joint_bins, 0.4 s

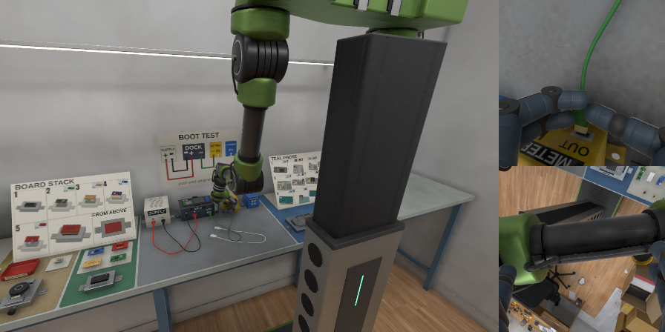R joints 62 56 129 -1 110 1, 170 -383 1563, -20 37 -91, 40 -82 -42, 126, tips 0 -75 146, 12 74 147, -12 74 147. L joints -2 6 74 -16 -80 -90, 486 176 876, -5 -41 -91, 8 91 -42, 2, tips 0 11 128, 12 -3 129, -12 -13 131. Torso joints 832. Base. Camera -509 480 1525, 87 -36 -35, -37 -93 2

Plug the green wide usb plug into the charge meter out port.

128 128 128 128 128 128 255 128 128 128 128 128 128 128 128 128 128 130 126 128 128 128 0 128 128 128 128 128 128 128 129 128 128 128 128 128
